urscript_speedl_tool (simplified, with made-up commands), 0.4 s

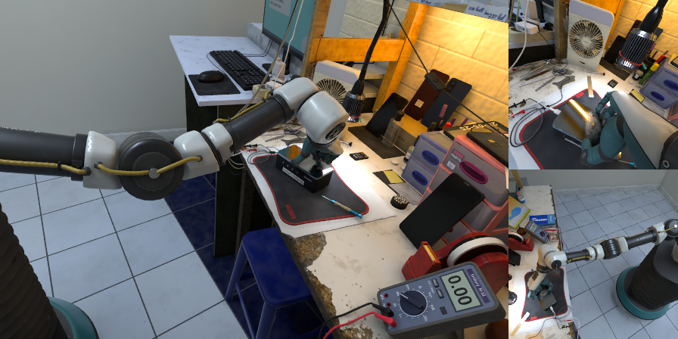R 170 412 629, -24 94 25, 74 1 68, 38, tips 17 11 113, 15 82 112, 7 45 63, -11 43 55, -22 42 50. Camera 467, 5 58 81, 100 -9 0

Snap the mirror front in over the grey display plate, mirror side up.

speedl(in_tool([-0.005, -0.002, 0.029, 0.01, 0.00, -0.02]), a=5)
rq_move(195)
set_thumb([0.000, 0.000, 0.000])
set_index([0.000, 0.000, 0.000])
set_middle([0.000, 0.000, 0.000])
set_ring([0.000, 0.000, 0.000])
set_little([0.000, 0.000, 0.000])
